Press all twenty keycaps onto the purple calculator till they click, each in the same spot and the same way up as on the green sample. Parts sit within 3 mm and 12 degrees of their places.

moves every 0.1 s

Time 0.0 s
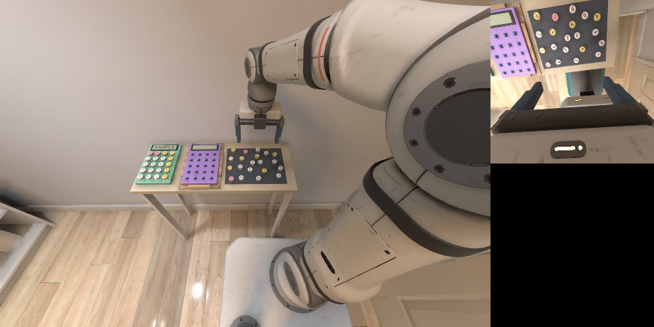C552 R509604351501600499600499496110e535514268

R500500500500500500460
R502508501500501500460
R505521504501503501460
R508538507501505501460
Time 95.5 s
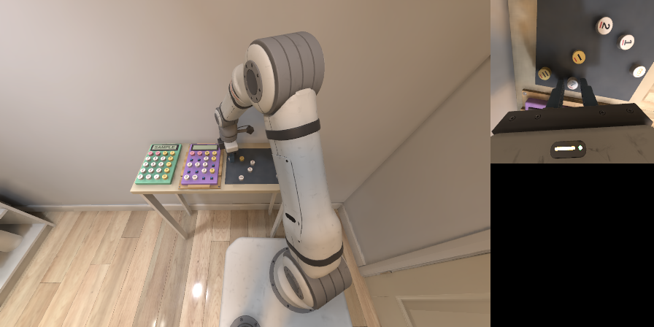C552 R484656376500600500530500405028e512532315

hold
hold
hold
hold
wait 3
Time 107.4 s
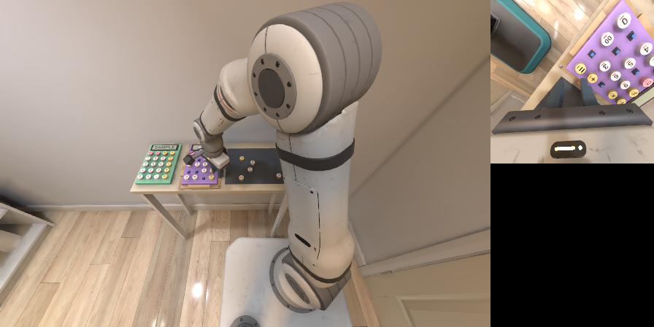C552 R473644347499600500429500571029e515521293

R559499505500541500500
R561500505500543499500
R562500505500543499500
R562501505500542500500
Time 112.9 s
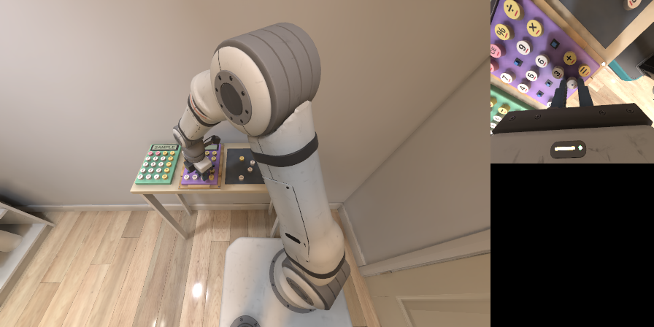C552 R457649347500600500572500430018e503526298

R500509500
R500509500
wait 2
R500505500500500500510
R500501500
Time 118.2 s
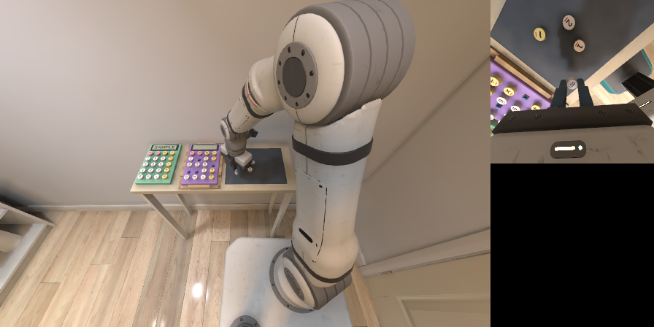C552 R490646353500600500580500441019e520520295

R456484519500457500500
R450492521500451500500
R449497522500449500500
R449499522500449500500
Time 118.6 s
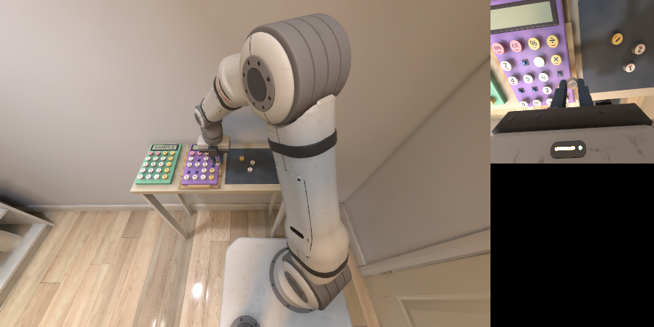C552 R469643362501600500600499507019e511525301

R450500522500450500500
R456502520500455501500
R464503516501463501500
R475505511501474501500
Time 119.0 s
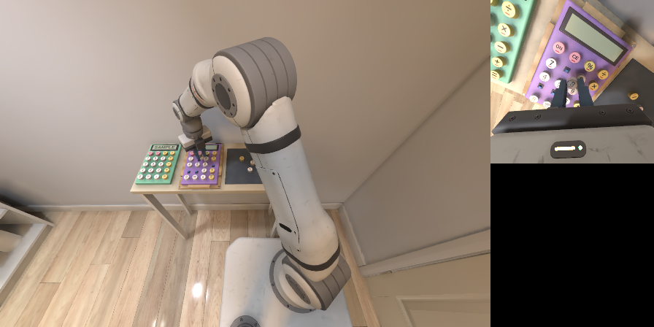C552 R454644369500600500581500559019e501532308

R484506507500484500500
R493504503500492500500
R498501501
hold
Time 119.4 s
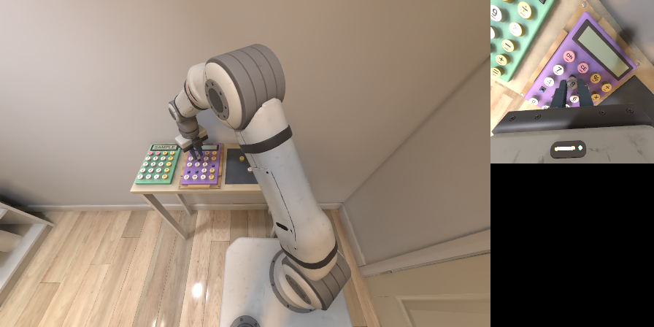C552 R449645371500600500571500571019e498535311

hold
R500504500
R500508499
R500511499
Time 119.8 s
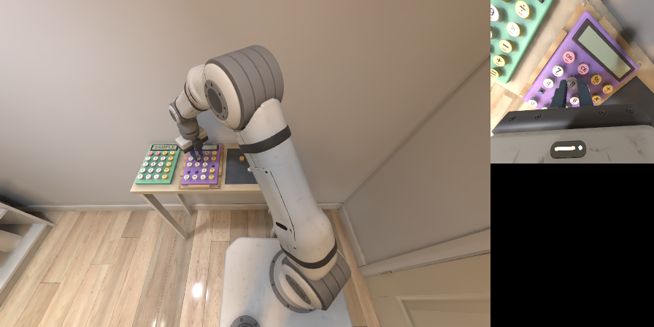C552 R449647371500600500571500570019e497535311

R500510500
R500510500
R500509500
R500508500
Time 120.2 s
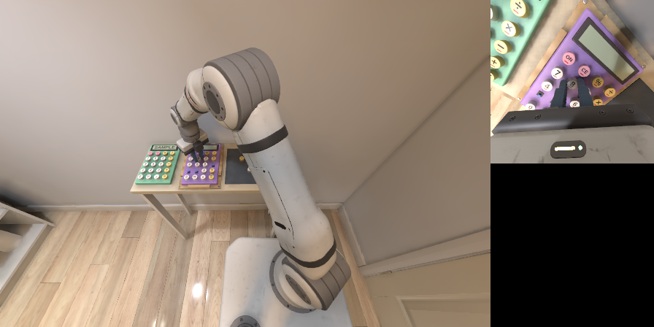C552 R449650371500600500571500570019e496537313

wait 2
R500504500500500500510
R500501500500500500509
R500500500
hold
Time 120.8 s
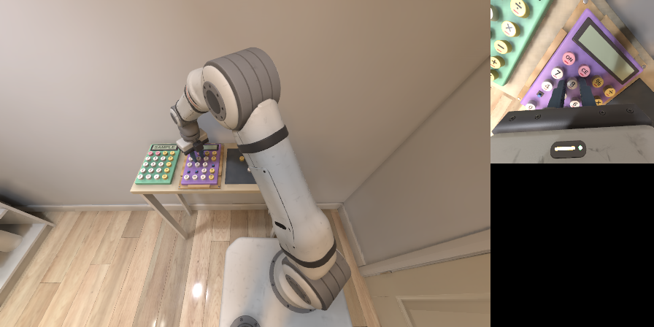C552 R449650371500600500571500570028e497536312

hold
hold
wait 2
R500491500
R502484500500501500500
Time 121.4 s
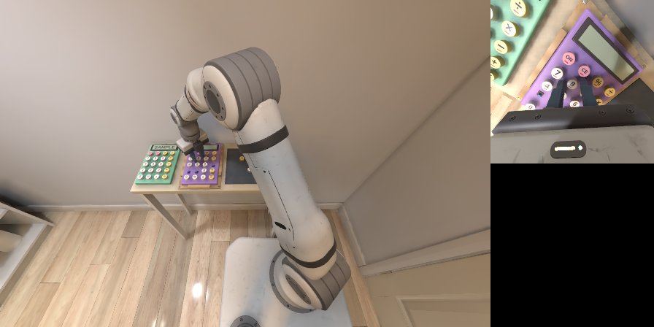C552 R449649371500600500571500570028e497536312

R513484501500507500500
R527491503500514500500
R545496506500522500500
R557498507500528500500
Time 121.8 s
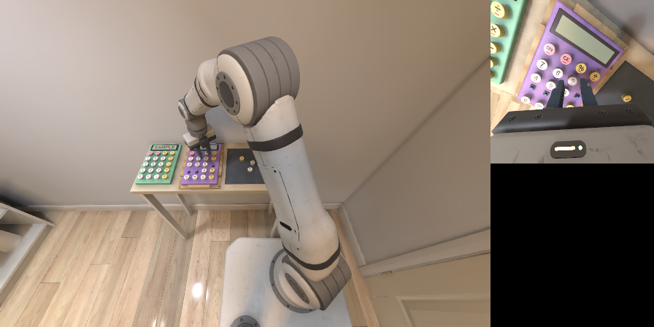C552 R460644372500600500583500556028e504532310

R564501508500532500500
R565504508500533500500
R558510507500530500500
R548515506500525500500
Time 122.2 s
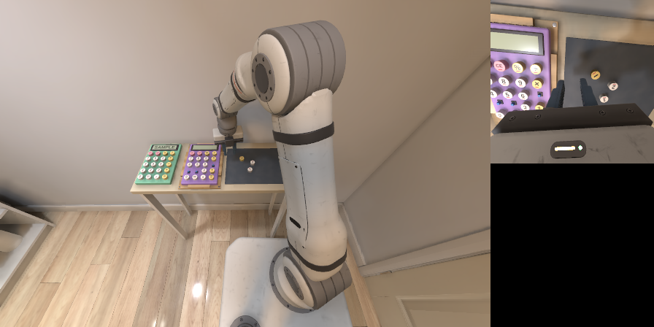C552 R486646375499600500599501513028e515528309

R533516504500517499500
R521513503500510499500
R510507501
R503502500500501500500
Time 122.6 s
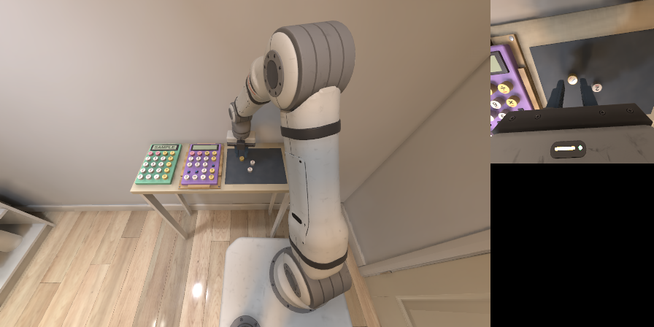C552 R496651376500600500600500496028e519528312

hold
hold
R500506501
R500512501
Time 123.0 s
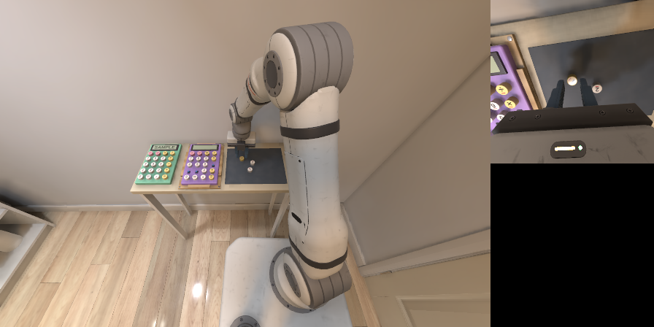C552 R496653376500600500600500496028e519529313

R500512500
R500507500
R500503500
hold
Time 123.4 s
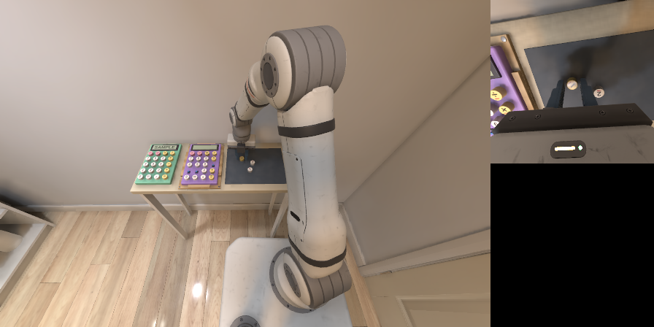C552 R496656376500600500600500496028e518530315

hold
R500500499500500500481
hold
hold
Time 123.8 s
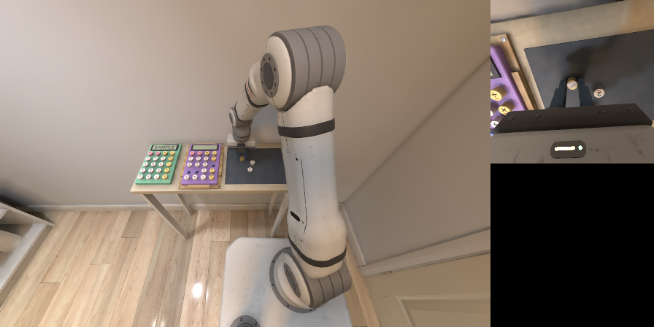C552 R496656376500600500600500496019e518530315

hold
hold
hold
R500491500
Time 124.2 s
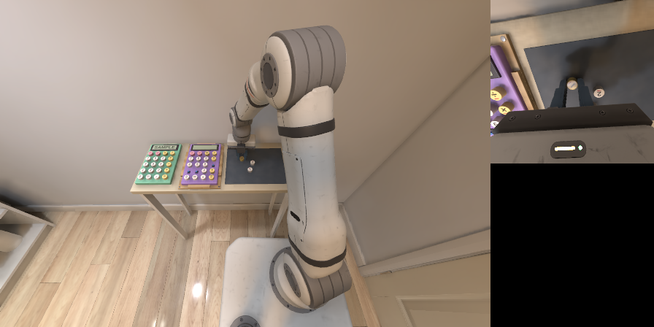C552 R496656376500600500600500496019e518530315

R499482500500499500500
R495476498500490500500
R491475496500479500500
R485479493500466499500
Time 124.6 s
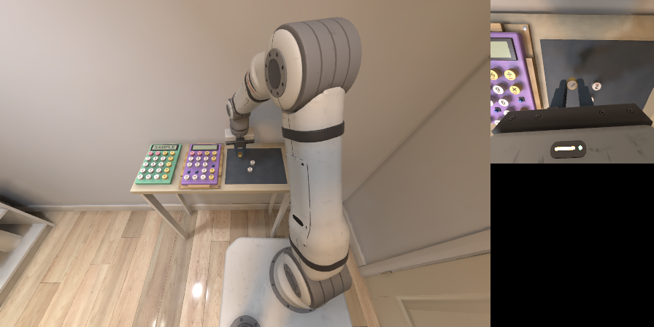C552 R494647375500600500599500511019e519527310

R480484491500456499500
R478492490500451500500
R478497490500449500500
R477500489500448500500
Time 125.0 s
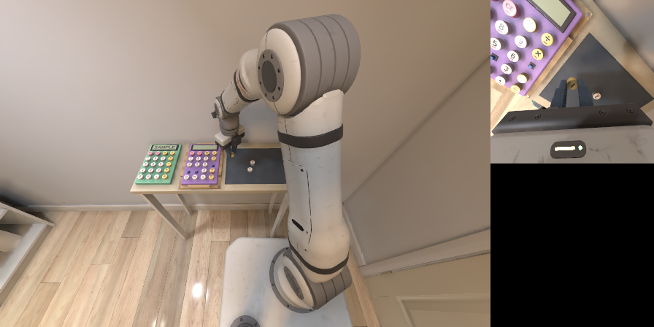C552 R484643371500600500563500577019e516526306

R476500490500448500500
R477500490500448500500
R478500490500448500500
R477500490500448500500
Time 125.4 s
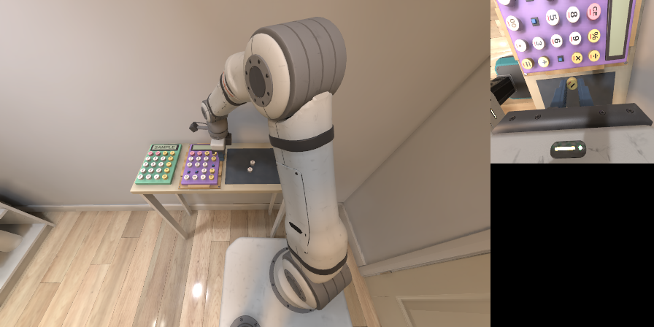C552 R474643367500600500493500600019e512526305

R477500490500449500500
R480501491500455500500
R484503492501463500500
R489505495500474500500
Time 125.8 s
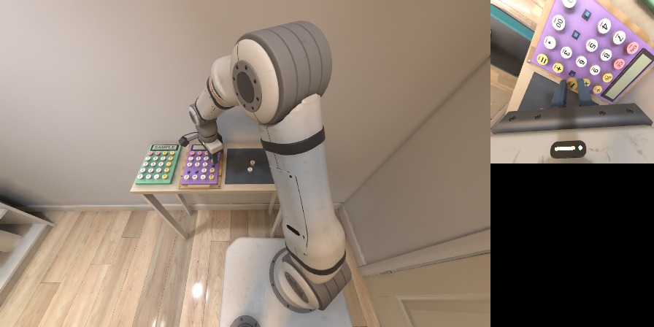C552 R467644364500600500441500581019e508527304

R494506497500484500500
R497504499500492501500
hold
hold
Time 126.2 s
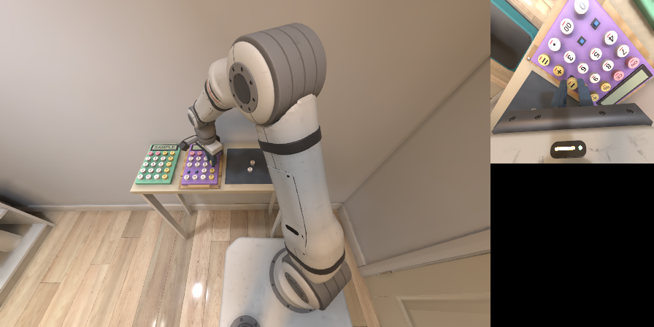C552 R465645363499600500429500570019e507528304

hold
R500505500500500499500
R501509499
R500511499
R500510500
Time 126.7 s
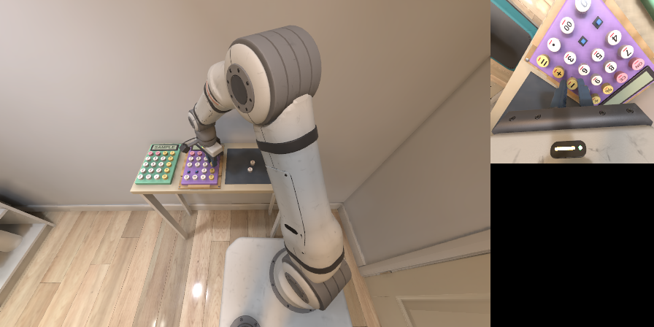C552 R466648363500600500429500570019e506528305

R500510500
R500509500
R500509500
hold
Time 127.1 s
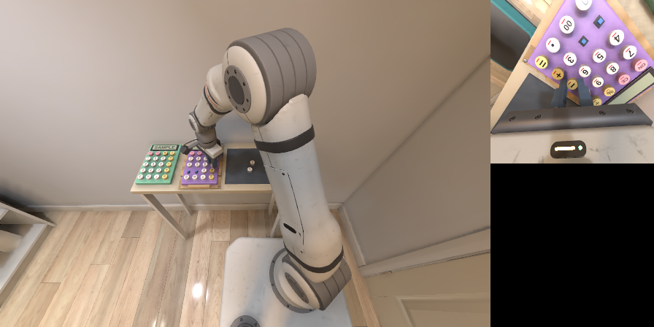C552 R465650363500600500429500570019e505529307

hold
R500505500500500500510
R500501500500500500509
hold
R500500500
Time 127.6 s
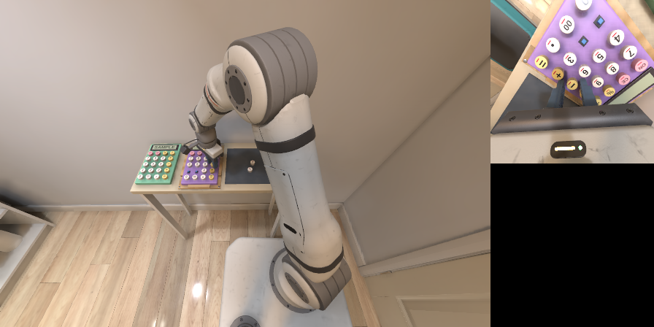C552 R466650363500600500429500570028e506529306

hold
hold
hold
hold
R500492500
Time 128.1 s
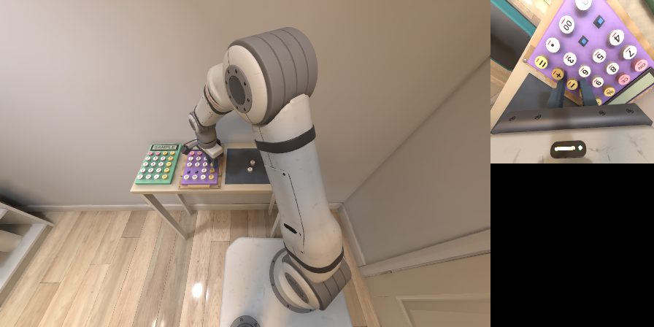C552 R466650363500600500429500570028e506529306

R502484500
R512484502
R525490504
R540496507
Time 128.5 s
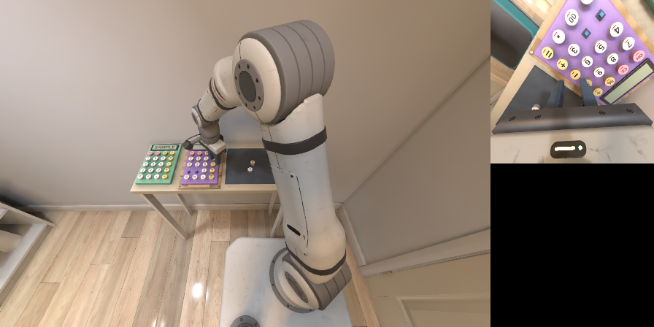C552 R471644364500600500429500570028e510526303

R551499509
R558502511
R559504511
R553510509
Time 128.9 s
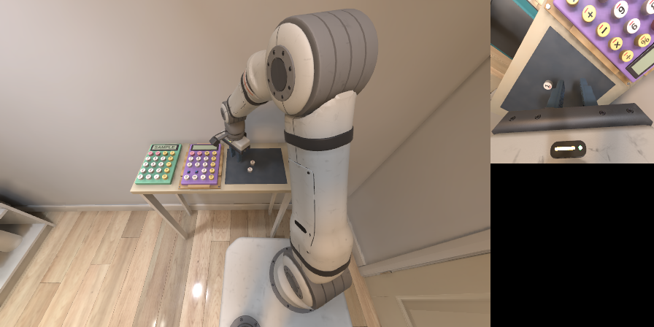C552 R493645368499600500429500570028e520524303

R544515507
R531516505
R519513504
R509507502
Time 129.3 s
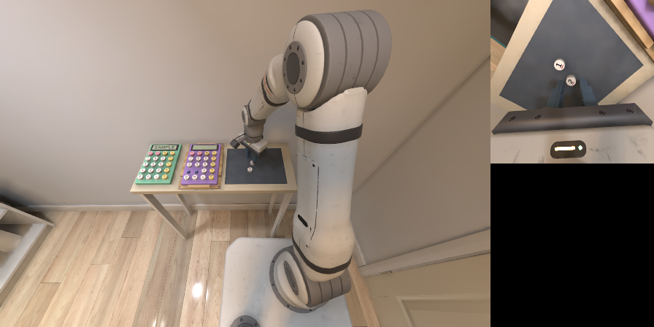C552 R507651370499600500429500570028e524525307

hold
R500500500
hold
R500501500
R500506500
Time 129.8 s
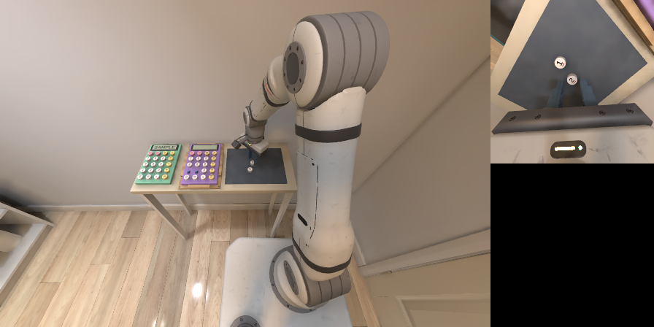C552 R508651370500600500429500570028e524525308

R499512499
R499512499
R500507500
hold
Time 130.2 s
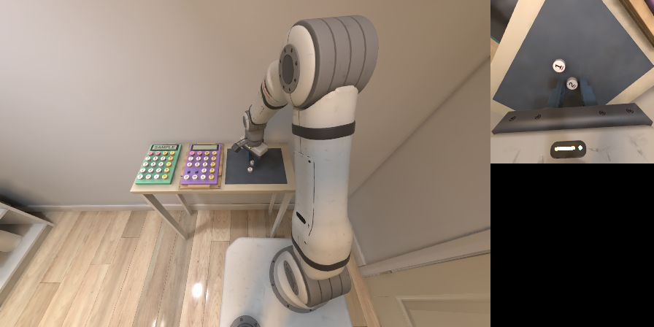C552 R508655370500600500429500570028e524527310

R500501500
R500500500500500500481
R500500500
hold
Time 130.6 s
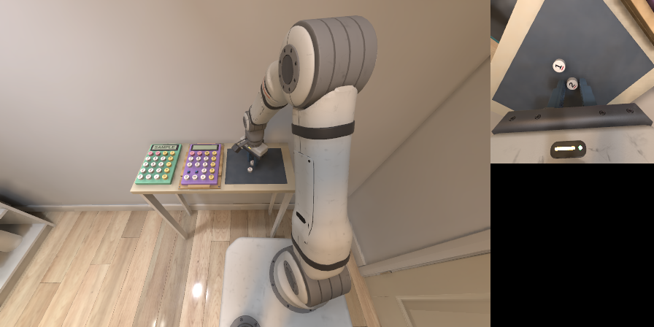C552 R508656370500600500429500570021e524527311

hold
hold
hold
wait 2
R500491500
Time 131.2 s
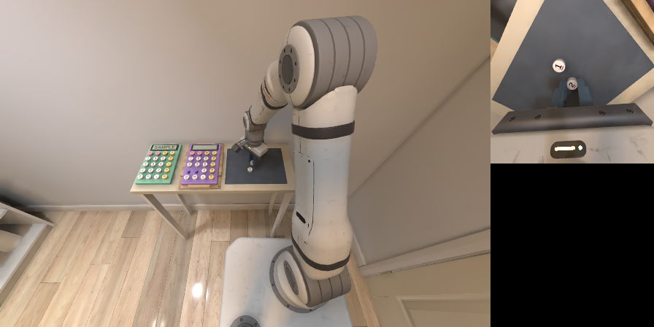C552 R508656370500600500429500570019e524527311

R499483500500502500500
R493476498500510500500
R486475496500520500500
R478479494500533500500
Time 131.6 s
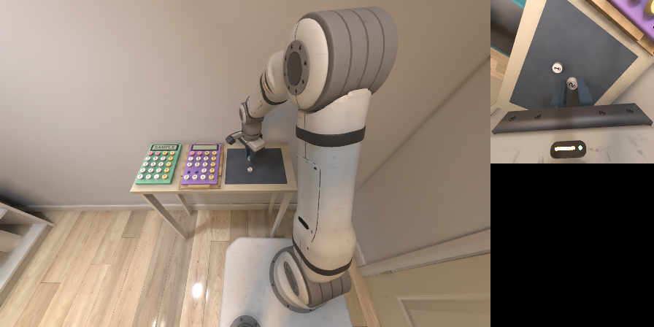C552 R504646369500600501445500583019e524524305

R472485492499544500500
R468492491499550501500
R466497491500551501500
R466499491500552501500
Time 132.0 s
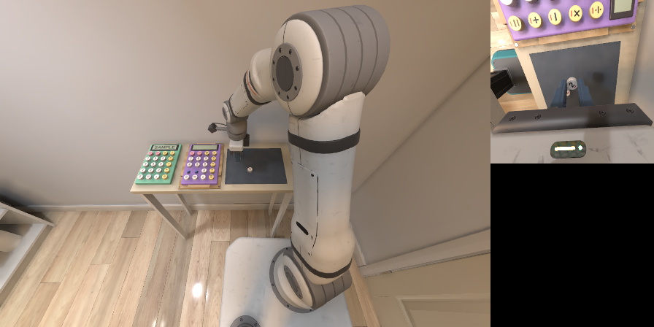C552 R492643366500600500504500600019e520523301

R466500491499552501500
R467500491499552501500
R467500491500552501500
R467500491500552501500
